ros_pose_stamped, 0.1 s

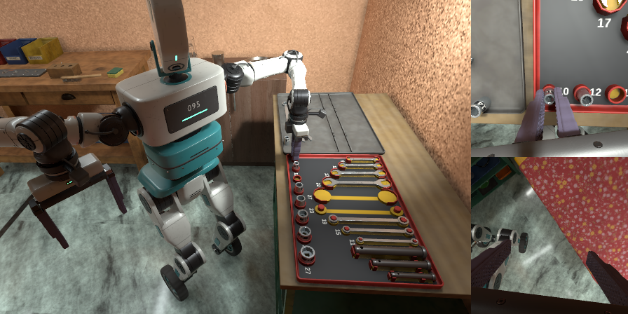R 299 -411 258, 0 0 -100, 0 -100 0, 128. L 311 336 37, 0 1 -100, 80 -61 -1, 17. Base. Camera 860 -439 787, -60 50 -63, 67 74 -5
right_pose: {position: {x: 0.2987, y: -0.4112, z: 0.2581}, orientation: {x: 1.000, y: 0.000, z: 0.001, w: 0.000}}
right_gripper: {position: 0.1280}
left_pose: {position: {x: 0.3113, y: 0.3365, z: 0.0374}, orientation: {x: -0.896, y: -0.444, z: 0.000, w: 0.004}}
left_gripper: {position: 0.0166}
base: {forward: 0.0000, left: 0.0000, turn_left: 0.000}

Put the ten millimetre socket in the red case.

left_pose: {position: {x: 0.3114, y: 0.3361, z: 0.0371}, orientation: {x: -0.896, y: -0.444, z: 0.000, w: 0.004}}
left_gripper: {position: 0.0316}
